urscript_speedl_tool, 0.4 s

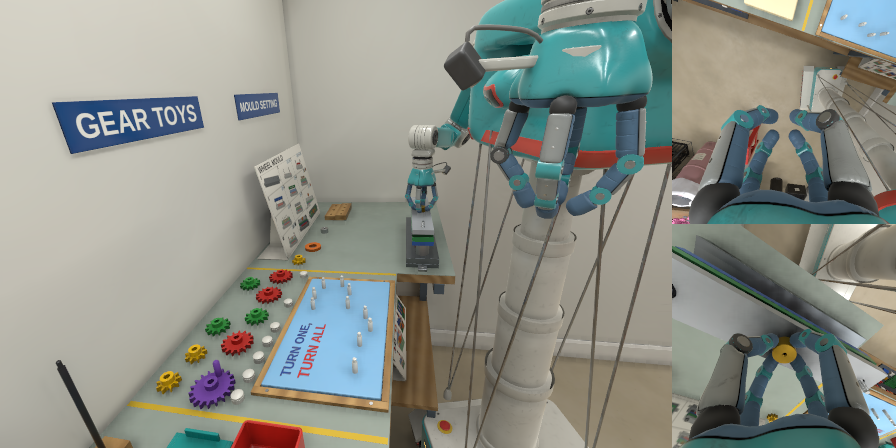R 244 350 965, 0 100 1, -45 1 -90, 22, tips 0 -17 123, 18 0 123, 0 18 124, -17 0 123. L 179 95 266, -1 100 0, -76 0 65, 21, tips 0 18 123, 18 0 123, 0 -17 123, -17 0 123. Base. Camera 477, -3 37 93, 100 7 0

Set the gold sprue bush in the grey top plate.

speedl(in_tool([-0.004, -0.001, -0.047, 0.00, 0.00, -0.01]), a=5) # right
rq_move(178) # right
set_thumb([0.000, -0.024, 0.001]) # right
set_index([0.026, 0.000, -0.001]) # right
set_middle([0.000, 0.029, -0.001]) # right
set_ring([-0.031, 0.000, 0.002]) # right
speedl(in_tool([0.000, 0.000, 0.000, 0.00, 0.00, 0.00]), a=5) # left
rq_move(211) # left
set_thumb([0.000, 0.000, 0.000]) # left
set_index([0.000, 0.000, 0.000]) # left
set_middle([0.000, 0.000, 0.000]) # left
set_ring([0.000, 0.000, 0.000]) # left
set_base([0.000, 0.000, 0.000])
